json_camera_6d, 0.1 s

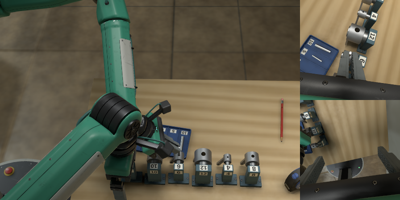R -51 161 921, 5 62 78, -14 78 -61, 110. L 70 134 1193, 66 42 62, 12 76 -64, 6. Camera 1137, -5 -62 -78
{"right": {"position": [-0.051, 0.161, 0.921], "rotation": [0.989, 0.080, -0.125, -0.141, 0.778, -0.613], "gripper": 0.110}, "left": {"position": [0.070, 0.134, 1.193], "rotation": [0.738, -0.500, -0.453, 0.119, 0.758, -0.642], "gripper": 0.006}}

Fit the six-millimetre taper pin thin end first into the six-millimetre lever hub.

{"right": {"position": [-0.051, 0.161, 0.922], "rotation": [0.989, 0.080, -0.126, -0.141, 0.777, -0.613], "gripper": 0.110}, "left": {"position": [0.069, 0.134, 1.194], "rotation": [0.738, -0.499, -0.454, 0.119, 0.758, -0.641], "gripper": 0.000}}
